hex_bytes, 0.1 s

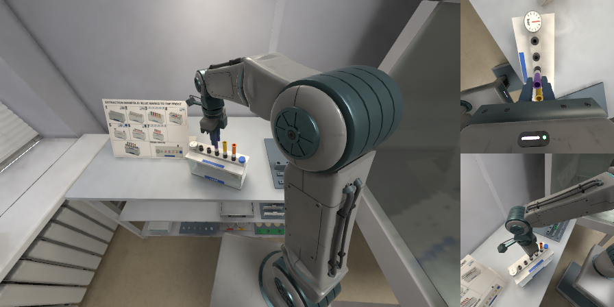R -57 408 443, 0 100 0, 36 0 93, 18. Base. Camera 641, 0 74 68, 100 0 0

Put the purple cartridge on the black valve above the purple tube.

7FF7FE816800800800FFF800800800
